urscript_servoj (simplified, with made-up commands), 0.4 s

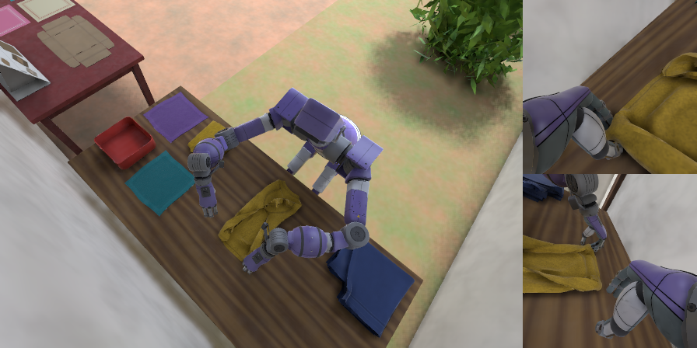R joints 107 30 -32 79 73 -95 -20, 631 -151 123, 0 0 -100, 58 82 0, 52, tips 15 13 124, 21 80 125, 4 80 125, -13 81 122. L joints 123 36 -85 86 62 -63 43, 673 120 15, 0 0 -100, -98 20 0, 30, tips 15 -19 125, 21 -65 126, 4 -64 126, -13 -59 122. Torso joints 250. Base. Camera 817 210 1196, -36 -26 -89, -67 74 6
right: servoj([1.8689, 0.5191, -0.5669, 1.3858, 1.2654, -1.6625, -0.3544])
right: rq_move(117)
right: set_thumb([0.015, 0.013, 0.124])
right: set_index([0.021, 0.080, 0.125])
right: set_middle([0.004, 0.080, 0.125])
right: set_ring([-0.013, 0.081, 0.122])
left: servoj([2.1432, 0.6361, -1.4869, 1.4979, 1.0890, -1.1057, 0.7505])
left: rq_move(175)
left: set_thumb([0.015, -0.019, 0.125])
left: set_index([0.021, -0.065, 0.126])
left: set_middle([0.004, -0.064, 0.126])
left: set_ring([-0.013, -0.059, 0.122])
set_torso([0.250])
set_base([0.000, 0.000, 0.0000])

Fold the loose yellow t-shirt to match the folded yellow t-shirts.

right: servoj([1.8701, 0.5178, -0.5677, 1.3822, 1.2648, -1.6621, -0.3560])
right: rq_move(116)
right: set_index([0.021, 0.081, 0.125])
right: set_middle([0.004, 0.081, 0.125])
left: servoj([2.1364, 0.6373, -1.4909, 1.4982, 1.0814, -1.0986, 0.7524])
left: rq_move(230)
left: set_thumb([0.015, -0.032, 0.124])
left: set_index([0.021, -0.056, 0.126])
left: set_middle([0.004, -0.054, 0.126])
left: set_ring([-0.013, -0.049, 0.122])
set_base([0.000, 0.000, -0.0001])
